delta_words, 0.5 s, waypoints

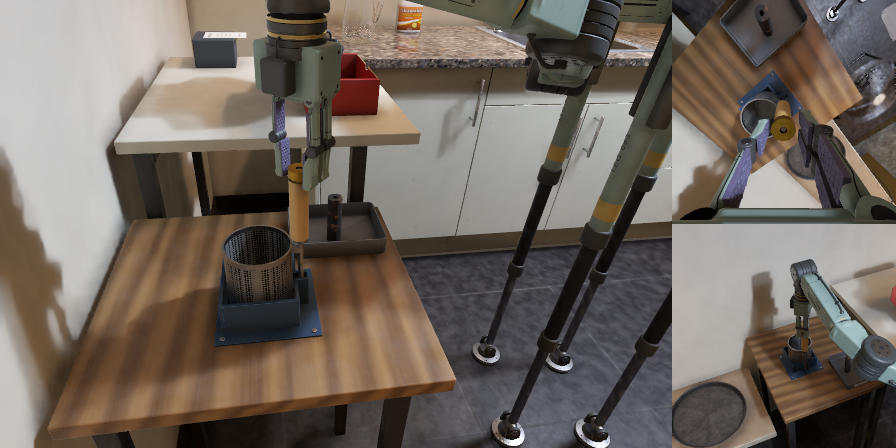R -38 244 498, 0 100 -1, 86 0 -51, 37. Base. Camera 479, 2 55 83, 100 -3 0

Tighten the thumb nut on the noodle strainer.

R right 0 ccw 55 close 37 B500500500
